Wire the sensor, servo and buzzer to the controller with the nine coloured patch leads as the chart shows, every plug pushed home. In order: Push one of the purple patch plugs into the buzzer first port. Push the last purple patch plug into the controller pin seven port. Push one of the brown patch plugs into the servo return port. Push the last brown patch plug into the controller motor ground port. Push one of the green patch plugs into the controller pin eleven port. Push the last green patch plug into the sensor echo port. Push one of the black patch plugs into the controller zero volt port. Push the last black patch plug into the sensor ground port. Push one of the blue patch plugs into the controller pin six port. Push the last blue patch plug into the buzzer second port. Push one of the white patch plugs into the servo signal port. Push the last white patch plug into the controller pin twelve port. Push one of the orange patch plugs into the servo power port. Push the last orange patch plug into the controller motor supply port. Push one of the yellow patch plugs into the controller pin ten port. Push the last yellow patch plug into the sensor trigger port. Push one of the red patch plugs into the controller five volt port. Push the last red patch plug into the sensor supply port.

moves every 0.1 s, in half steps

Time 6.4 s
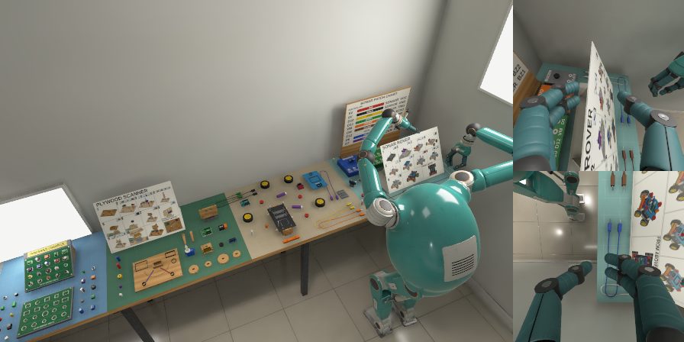C540 R755821606481598494461498592017t500482645i512517647m488517647e808773548 L709789656577560521535488407054t500536646i512465646m488465646e622782589

L499546501t500495500i500505500m500505500
L499550501t500495500i500505500m500505500
L499552501500498500500t500495500i500505500m500505500
L500550500i500502500m500502500
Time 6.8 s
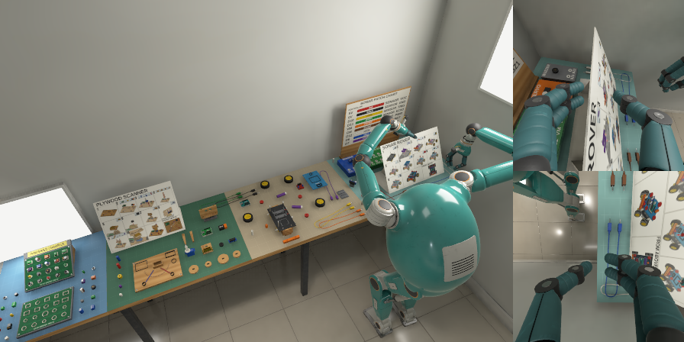C540 R755821606481598494461498592017t500482645i512517647m488517647e808773548 L708801656577560522536488408040t500529646i512472647m488472647e619789590

L500542500t500486496i500511498m500511498
L500530500t500494498i500504499m500504499
L500516500t500485495i500512497m500512497
Lt500506502i500497501m500497501
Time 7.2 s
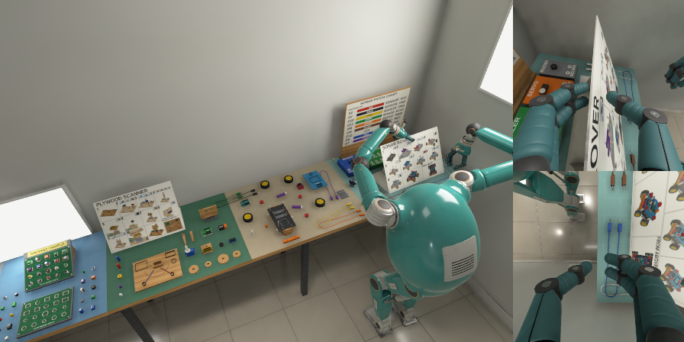C540 R755821606481598494461498592017t500482645i512517647m488517647e808773548 L708806656577560522536488407025t500520643i512478645m488478645e617794590

hold
hold
Lt500498501i500503501m500503501
Lt500496500i500504500m500504500
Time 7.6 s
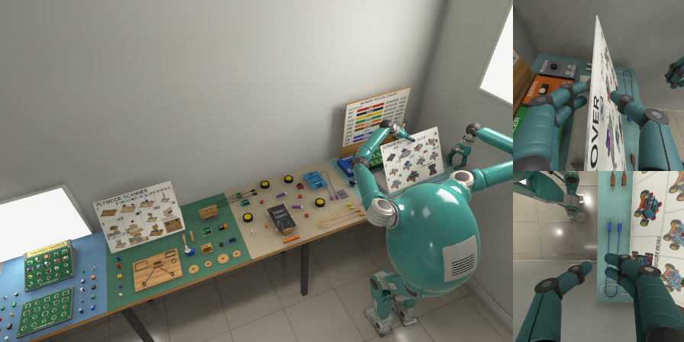C540 R755821606481598494461498592017t500482645i512517647m488517647e808773548 L708806656577560522536488407033t500525645i512476647m488476647e617794590

Li500505500m500505500
Lt500495500i500505500m500505500
Li500505500m500505500
Lt500496500i500505500m500505500
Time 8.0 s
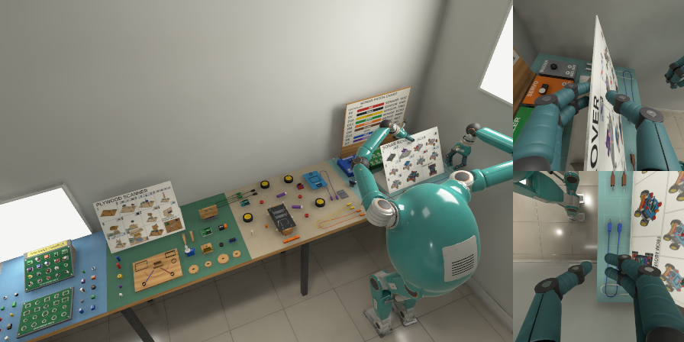C540 R755821606481598494461498592017t500482645i512517647m488517647e808773548 L708806656577560522536488407019t500518645i512482647m488482647e617794590

Lt500496500i500505500m500505500
Lt500496500i500505500m500505500
Lt500496500i500502500m500505500
Lt500496500i500500499m500505500
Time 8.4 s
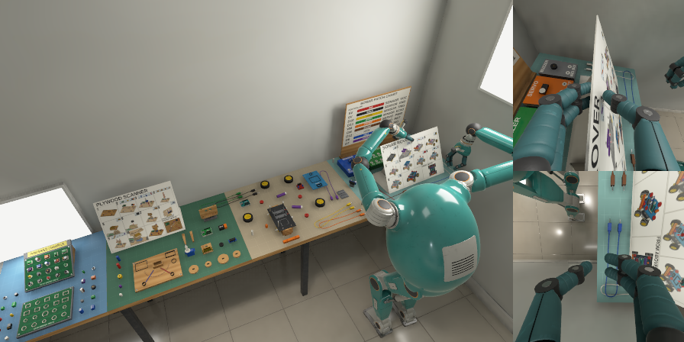C540 R755821606481598494461498592017t500482645i512517647m488517647e808773548 L708806656577560522536488408011t500514645i512485647m488488647e617794590

Lt500496500m500505500
Lt500496500m500505500
Lt500496500m500505500
Lt500496500i500499500m500505500
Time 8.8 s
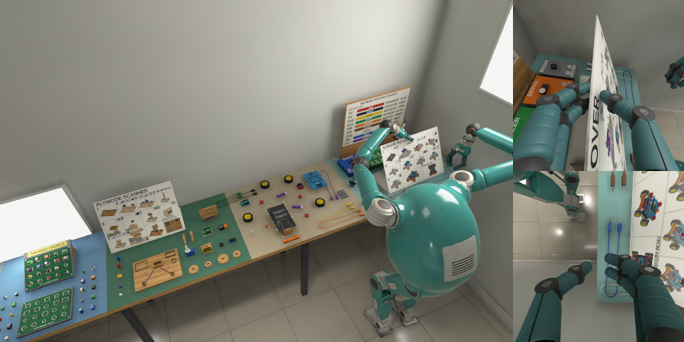C540 R755821606481598494461498592017t500482645i512517647m488517647e808773548 L708806656577560522536488407005t500510645i512484646m488492647e617794590

Lt500496500m500501499
Lt500498499i500502500m500503499
Lt500489494i500510497m500511495
Lt500482489i500517494m500518491
Lt500479487i500518492m500520489
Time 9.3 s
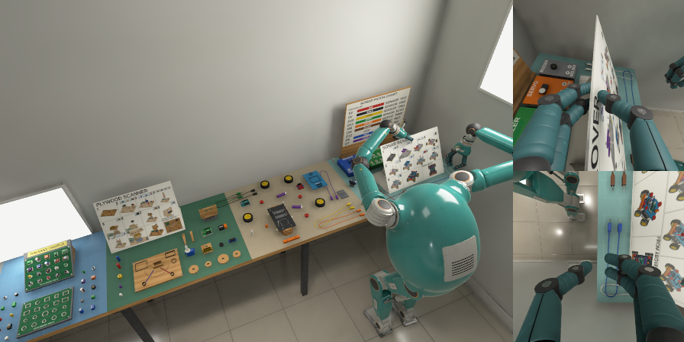C540 R755821606481598494461498592017t500482645i512517647m488517647e808773548 L708806656577560522536488407000t500506644i512487646m488495646e617794590

Lt500479488m500520490
L500498497t500477485i500519491m500522488
L502494490503500500500t500474483i500521490m500524486
L505488482504500502500t500472481i500523489m500526485
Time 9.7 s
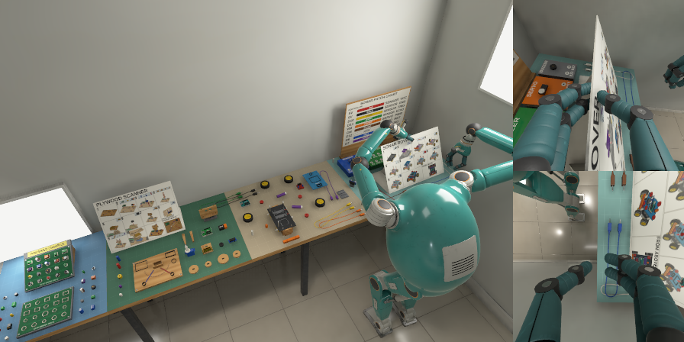C540 R755821606481598494461498592017t500482645i512517647m488517647e808773548 L709805655577560523536489407000t500505644i512487646m488495646e616794590

L508484474504500502500
L511478468506500503500
L513472464506500503500
L513468464507500502500t500475484i500519490m500524486
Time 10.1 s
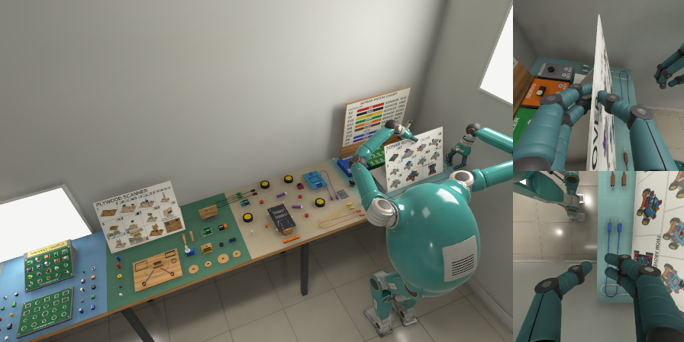C540 R755821606481598494461498592017t500482645i512517647m488517647e808773548 L711801649576561525536493407000t500505644i512489645m488494647e613791589

L513466464506502500500t500473481i500521489m500527484
L513466464504502502500
L513464467504500502500i500519491
L511462468504500502500
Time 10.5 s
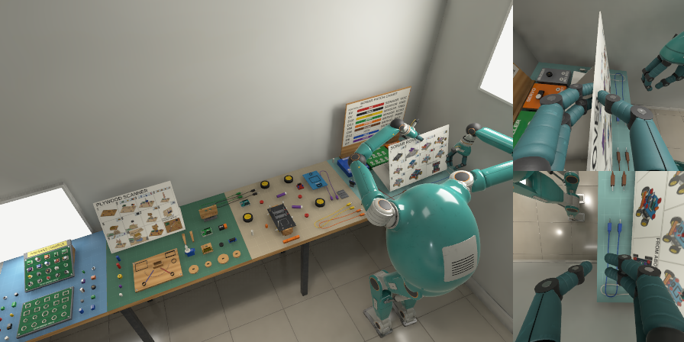C540 R755821606481598494461498592017t500482645i512517647m488517647e808773548 L714794641575560527536497407000t500506644i512490645m488494647e612786589

L510460469504500502500
L510456472
L505450479501500501500
L498444489
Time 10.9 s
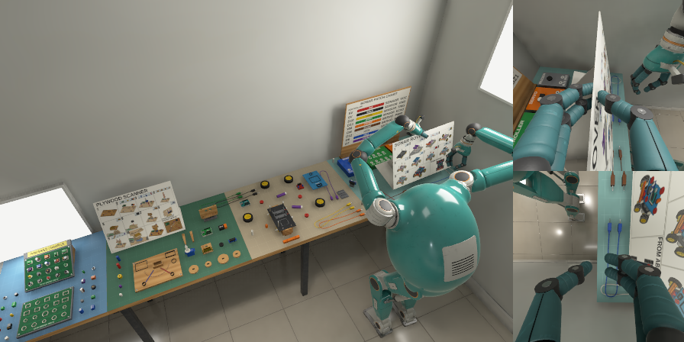C540 R755821606481598494461498592017t500482645i512517647m488517647e808773548 L716784635574561528536499407000t500506644i512489645m488494647e612780588

L479444498
L460450501
L443456503
L432464502
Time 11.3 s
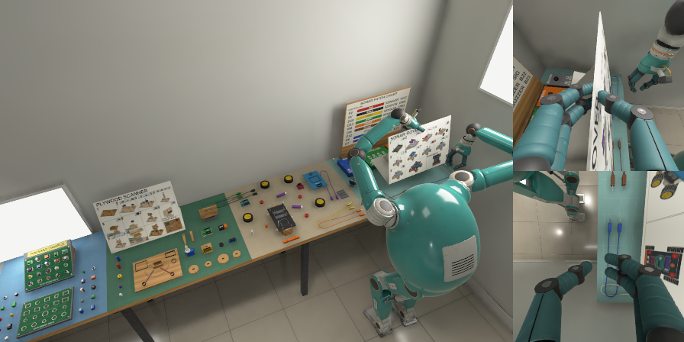C540 R755821606481598494461498592017t500482645i512517647m488517647e808773548 L707773635574561529536500407000t500506644i512489645m488494647e609775586

L423474502
L421480502
L416486500501498499500
L414492500500494500500
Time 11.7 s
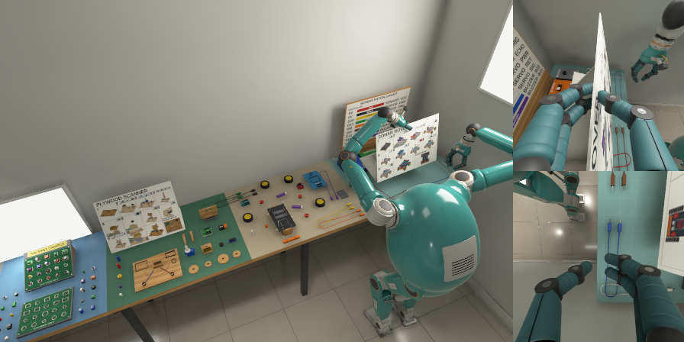C540 R755821606481598494461498592017t500482645i512517647m488517647e808773548 L691769636574560530537500407000t500505644i512489645m488494647e597775583

L411496497500492500500
L405498494500490500500
L403498491500488500500
L401498489499484501500
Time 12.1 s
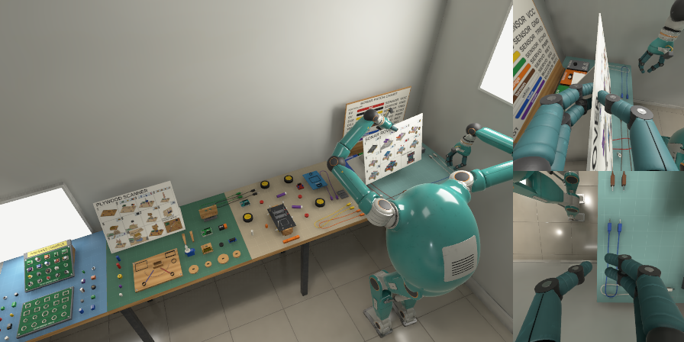C540 R755821606481598494461498592017t500482645i512517647m488517647e808773548 L668769635571560536546500411000t500505644i512489645m488494647e582778578

L400500488499482501500
L399498484500480500500t500473482m500528483
L398498482500478500500
L399498481500478500500
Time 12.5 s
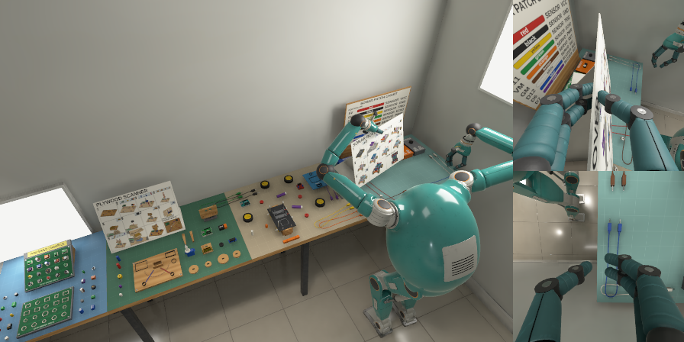C540 R755821606481598494461498592017t500482645i512517647m488517647e808773548 L646769631565560547559500419000t500506644i512489645m488494647e566780567

L399500478499476501500
L399500475499474501500
L401500474500472500500
L401498474500470500500
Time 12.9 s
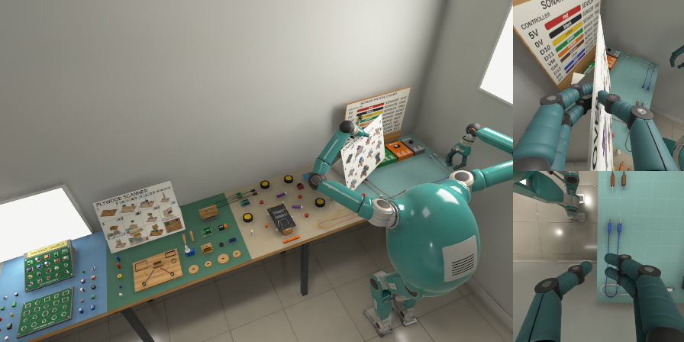C540 R755821606481598494461498592017t500482645i512517647m488517647e808773548 L624769626554560559574500433000t500506644i512489645m488494647e554781553

L401498471499468501500
L401498471499468501500e463490417
L402500472500466500500
L404498471500464500500
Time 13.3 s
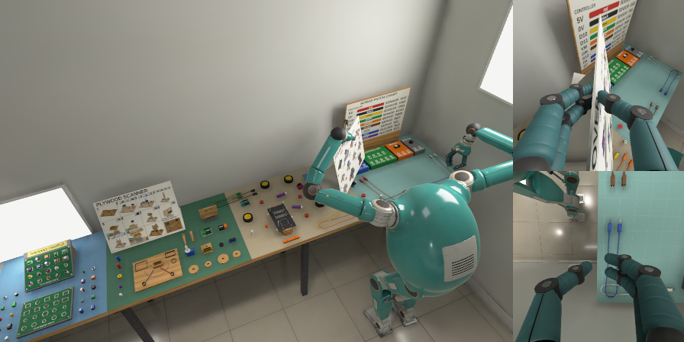C540 R755821606481598494461498592017t500482645i512517647m488517647e808773548 L601769621537560571589500454000t500506644i512489645m488494647e545780535

L404498471500464500500
L402500472500462500500
L404500471500462500500
L404498471499462501500
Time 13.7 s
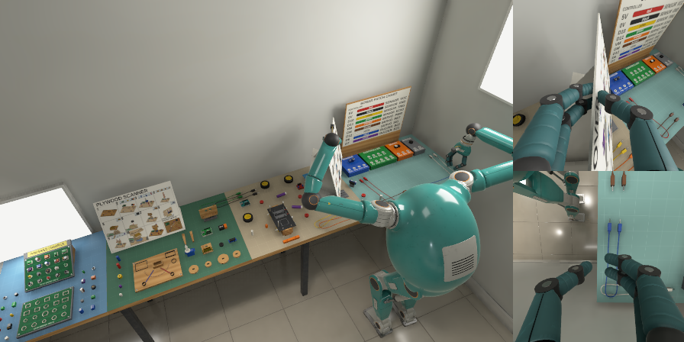C540 R755821606481598494461498592017t500482645i512517647m488517647e808773548 L582769615519560578597500477000t500506644i512489645m488494647e542778518

L402498470499462501500
L405498467500462500500
L405498464500462500500
L406500461500462500500
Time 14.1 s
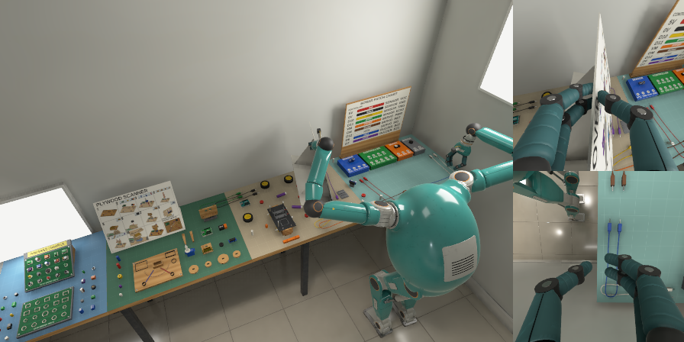C540 R755821606481598494461498592017t500482645i512517647m488517647e808773548 L561769608496560580600500505000t500506644i512489645m488494647e543774503

L406500459500462500500
L407498457500462500500
L409498456500462500500
L412500453500462500500t500473483m500529482
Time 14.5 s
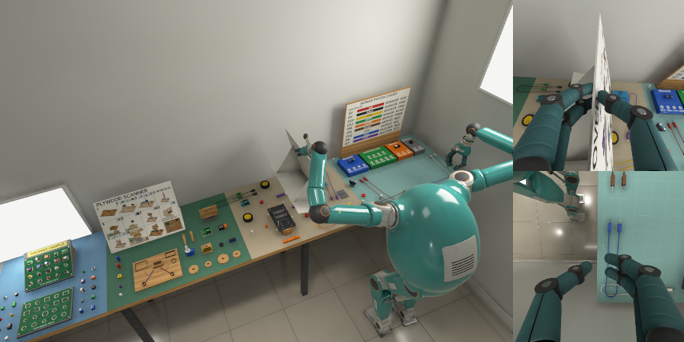C540 R755821606481598494461498592017t500482645i512517647m488517647e808773548 L537769598472560575593500536000t500506644i512489645m488494647e547770490

L413500449499462501500e516488464
L413498446499464501500e513492469
L415498445500464500500
L418498442500464500500
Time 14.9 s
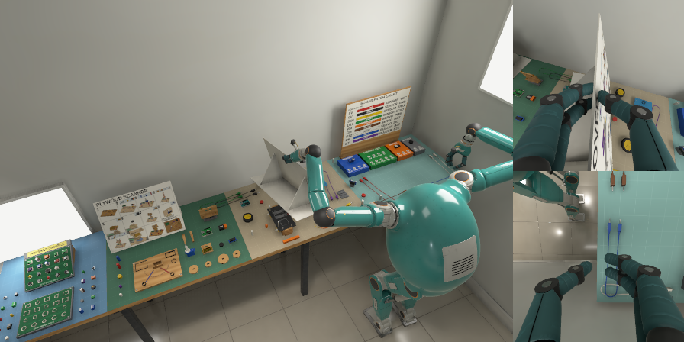C540 R755821606481598494461498592017t500482645i512517647m488517647e808773548 L518769586453561564580500559000t500506644i512490645m488494647e550767482

L421500439500464500500
L423500435500464500500
L424500434500466500500
L427498431500466500500
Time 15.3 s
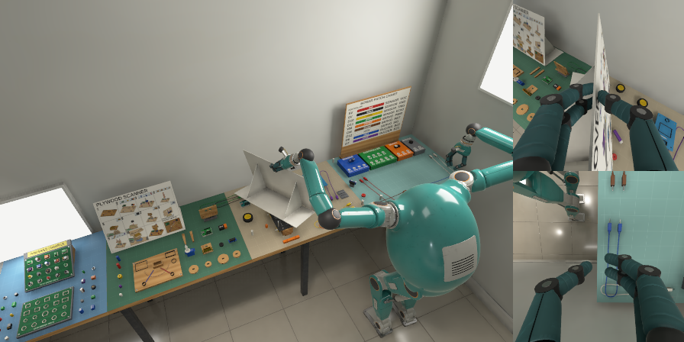C540 R755821606481598494461498592017t500482645i512517647m488517647e808773548 L500769571438560550562500578000t500506644i512489645m488494647e554764477

L430498429500466500500e509494486
L430498426499466501500
L432500424499466501500
L436502423499466499500
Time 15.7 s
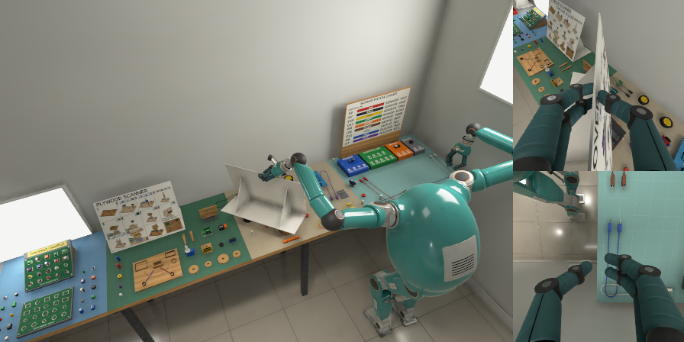C540 R755821606481598494461498592017t500482645i512517647m488517647e808773548 L487769557428560535544500590000t500506644i512490645m488494647e557762474

L439498418500468500500
L440498416500468500500
L445498418500470500500e504498496
L450500421500470500500e503500497
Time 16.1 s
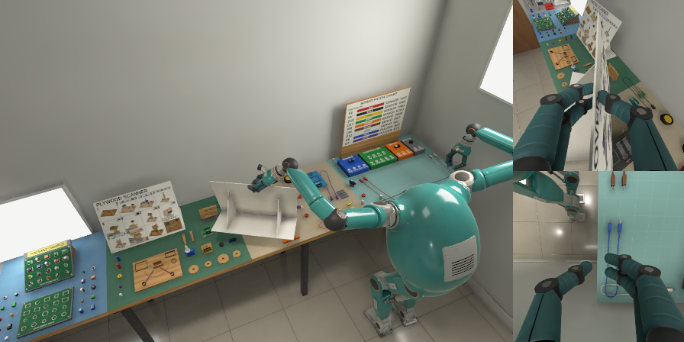C540 R755821605481598494461498592017t500482645i512517647m488517647e808773548 L473769539423561517521500598000t500506644i512490645m488494647e559761472

L456498424500472500500e503498497
L460498429499474501500
L465498435499478501500
L470500440500480500500
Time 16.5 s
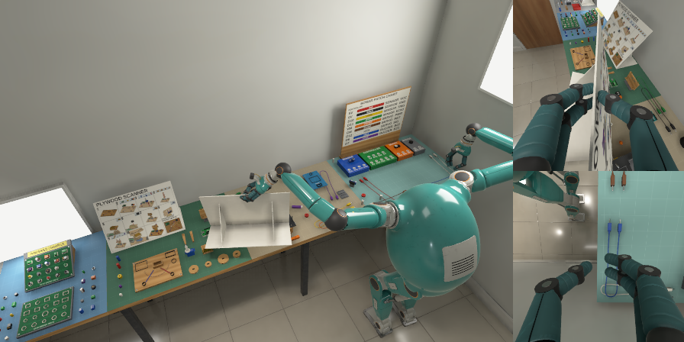C540 R755821606481598494461498592017t500482645i512517647m488517647e808773548 L463769521421561500501500600000t500506644i512490645m488494647e559760472

L476498449500482500500
L480498454500484500500
L484500461500488500500
L486498467500490500500
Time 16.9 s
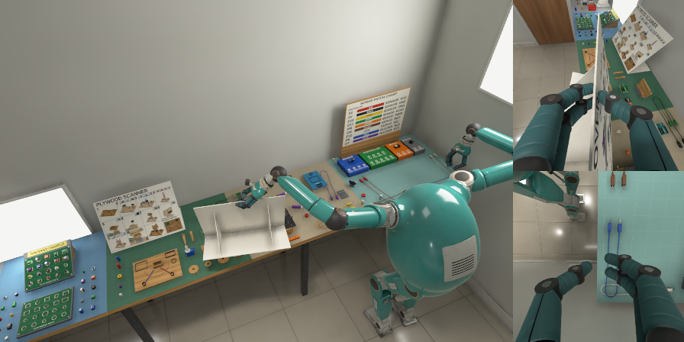C540 R755821606481598494461498592017t500482645i512517647m488517647e808773548 L459769512421561493491500600000t500506644i512490645m488494647e559759472

L490498474499492501500
L492498483499494501500
L496498490
hold
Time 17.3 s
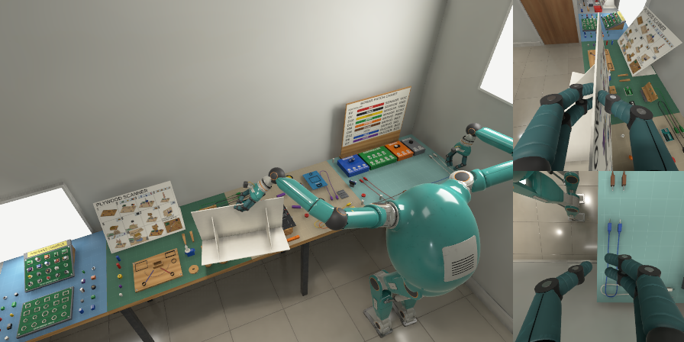C540 R755821606481598494461498592017t500482645i512517647m488517647e808773548 L457769508421561489486501599000t500506644i512490645m488494647e559759472

hold
hold
R480500505
R456500511
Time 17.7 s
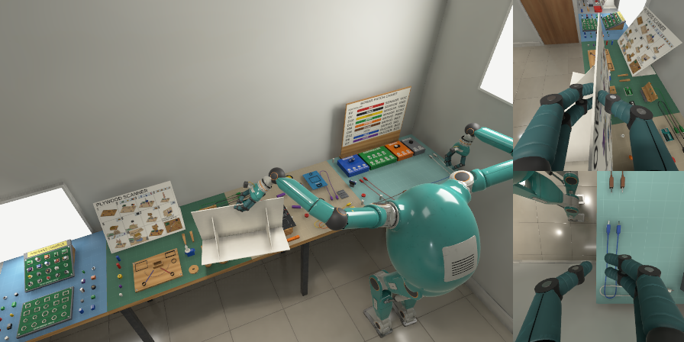C540 R752821606481598494461498592017t500482645i512517647m488517647e808772550 L457769508421560489487501599000t500506644i512490645m488494647e559759472

R434500517500494500500 Lm500529481
R418500520501488501500
R401500525504480502500
R391500526507472502500
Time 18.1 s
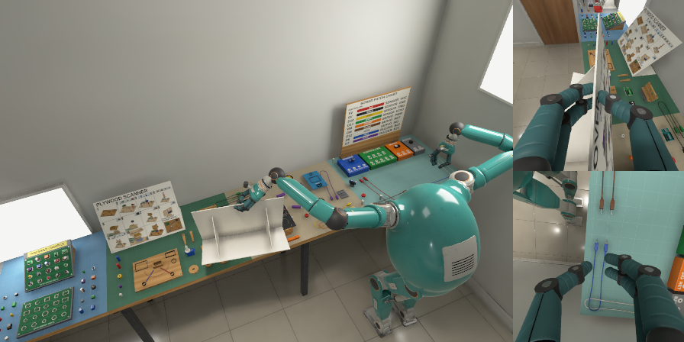C540 R733821611482598494451497587017t500482645i512517647m488517647e805772569 L457769508421560489486501599000t500506644i512490645m488495646e559759472

R387500527507466505500
R385500528507462505500
R387500527508460503500
R387500527511460503500e416508603
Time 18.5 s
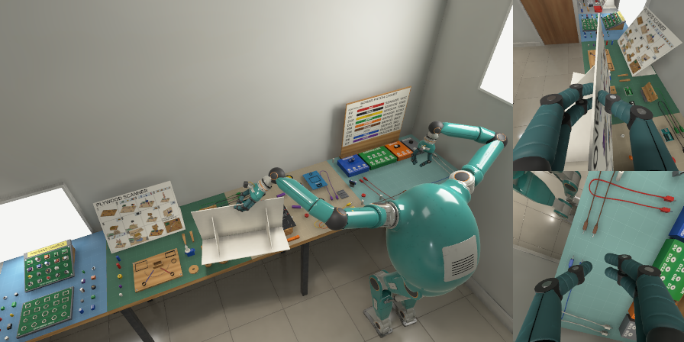C540 R708821617482598494428491569018t500482645i512517647m488517647e791775596 L457769508421560489486501599000t500506644i512490645m488495646e559759472

R387500527514458504500 L501498499503500500500
R387500527517456504500
R388504526521456505500
R388510526525456504500
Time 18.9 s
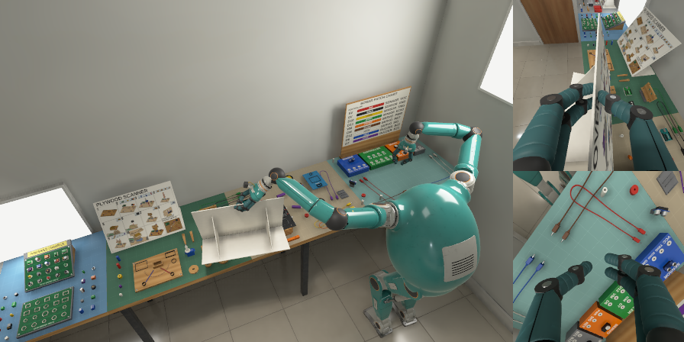C540 R686821623481598499412483544018t500482645i512517647m488517647e770777614 L457769508421561489486500599000t500506644i512490645m488495646e560760472

R390518524530456503500
R391526523533456500500e405506538
R394536523537456499500
R403542521536460498500
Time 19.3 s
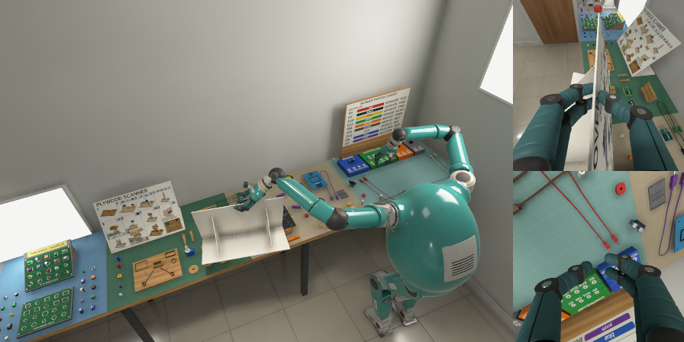C540 R659828629479596518403478504018t500482645i512517647m488517647e748779624 L457769508421561489486500599000t500506644i512490645m488495646e560760472

R418548517533464497500
R440550514529472496500
R468546510519484497500
R490540504508492500500
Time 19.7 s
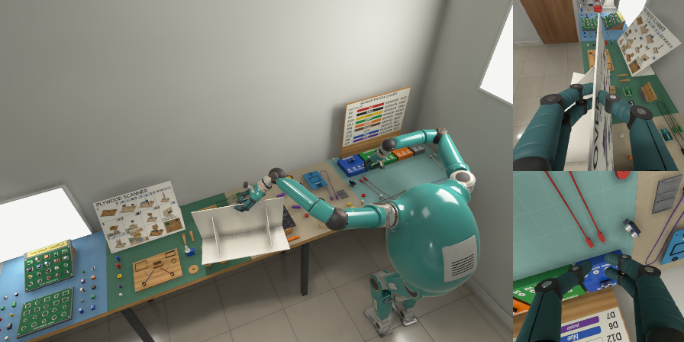C540 R648838632478593530403482483018t500482645i512517647m488517647e735783626 L457769508421561489486500599000t500506644i512490645m488495646e560760472

R501522501
R503508500
hold
hold
